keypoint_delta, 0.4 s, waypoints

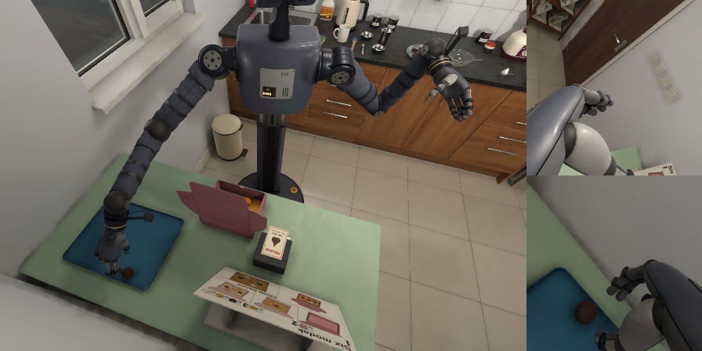R -468 873 270, -16 98 -9, -8 -11 -99, 47, tips 15 15 124, 24 78 126, 7 78 125, -10 40 66, -21 39 59. L 567 468 614, -51 18 -84, -85 -25 46, 96, tips 15 12 123, 21 -106 124, 4 -106 125, -13 -107 122, -28 -104 102. Base. Camera 970, 1 81 59, 100 -2 0

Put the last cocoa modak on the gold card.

R499500495496499494495499503i500500500m500500500r500500500l501500500 L500500501500500500500500499 B500500500
